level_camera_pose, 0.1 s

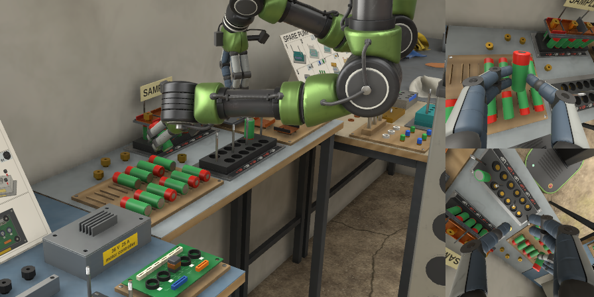R 32 414 1449, 2 100 0, 39 0 -92, 30, tips 0 -24 145, 12 23 147, -12 23 146. L -117 494 1313, -44 66 61, 72 -14 68, 20, tips 0 18 145, 12 -19 146, -12 -19 146. Base. Camera 1463, 1 37 93, 100 -2 0
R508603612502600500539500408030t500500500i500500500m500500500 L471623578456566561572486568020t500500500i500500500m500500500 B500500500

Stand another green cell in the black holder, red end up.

R503602599501600500533500406030t500501500 L484621584445539574577489563006t500488496i500509497m500509497
